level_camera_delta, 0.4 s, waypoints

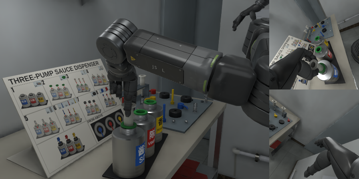R 623 50 1443, 0 100 0, -83 0 56, 96, tips 15 -12 123, 21 106 124, 4 106 125, -13 107 122, -28 104 102. L -15 231 629, -2 100 6, -5 6 -100, 19, tips 14 -28 124, 24 -61 125, 6 -62 125, -11 -43 56, -22 -41 51. Base. Camera 421, 0 27 96, 100 0 0

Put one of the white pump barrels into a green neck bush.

R500500500t500500500 L500529500500500501485t501488497i498509497m500505498r500500500l501501500 B500500500
